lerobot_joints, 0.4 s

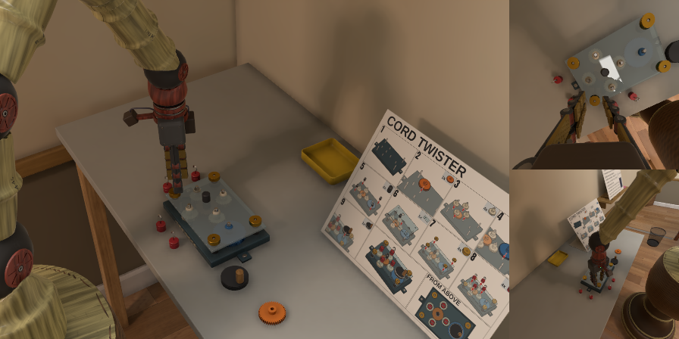R joints -36 14 33 100 1 33 59, 445 311 94, 1 1 -100, -39 -92 -1, 36. Torso joints 244. Base. Camera 42 -740 1034, 38 67 -64, 87 -50 -1
{"j1.pos": -36.5, "j2.pos": 14.2, "j3.pos": 32.5, "j4.pos": 99.6, "j5.pos": 0.8, "j6.pos": 32.7, "j7.pos": 58.8, "grip.pos": 27, "t1.pos": 244.0, "forward.pos": 0.0, "left.pos": 0.0, "turn_left.pos": 0.0}

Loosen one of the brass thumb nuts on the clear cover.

{"j1.pos": -26.5, "j2.pos": 7.8, "j3.pos": 34.8, "j4.pos": 107.2, "j5.pos": -0.1, "j6.pos": 29.4, "j7.pos": 62.7, "grip.pos": 27, "t1.pos": 244.0, "forward.pos": 0.1, "left.pos": 0.1, "turn_left.pos": 0.0}
